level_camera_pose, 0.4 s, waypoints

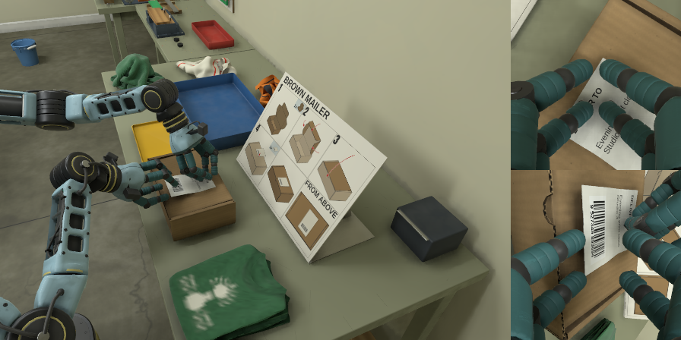R -205 623 676, 62 60 50, 56 -79 25, 26, tips 18 -15 131, 19 27 131, -19 27 131, -19 -16 131. L -109 628 733, 47 83 -30, -56 2 -83, 4, tips 19 10 131, 19 -10 131, -19 -10 131, -19 10 131. Base. Camera 1579, 2 64 77, 100 -2 0
R449656419562560550556421525026t500500500i500500500m500500500r500500500 L473657433547583470444502417004t500500500i500500500m500500500r500500500 B500500500

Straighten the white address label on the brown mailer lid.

R446655418562561550556421525026m500499501 L473659434547583470444502417004m500499500r500506502
